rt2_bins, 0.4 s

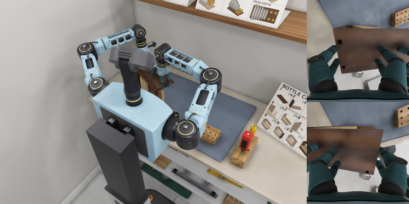R 419 158 328, 7 21 -98, -35 -91 -22, 90, tips 19 -53 131, 19 53 131, -19 52 131, -19 -53 131. L 480 306 326, -6 -17 -98, -36 -92 18, 89, tips 19 53 131, 19 -53 131, -19 -53 131, -19 53 131. Base. Camera -461 -561 1291, 53 47 -71, 60 -79 -8

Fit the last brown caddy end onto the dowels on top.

0 128 128 123 128 128 128 85 128 128 128 128 128 128 128 129 128 128 128 128 128 128 123 128 129 129 85 128 128 128 128 128 128 128 128 128 128 128 128 128 128 128
